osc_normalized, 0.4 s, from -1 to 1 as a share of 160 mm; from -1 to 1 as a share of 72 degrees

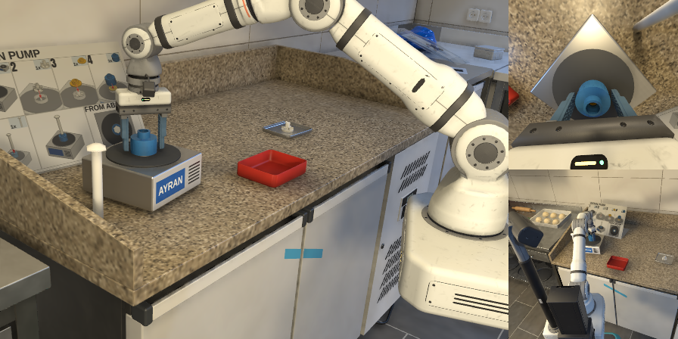R 749 -4 111, -1 0 -100, 79 61 0, 67. Camera 226 1089 535, 22 -90 -36, -96 -27 7

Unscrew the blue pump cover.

[-0.002, 0.001, 0.001, 0.000, 0.000, 0.004, 0.64]
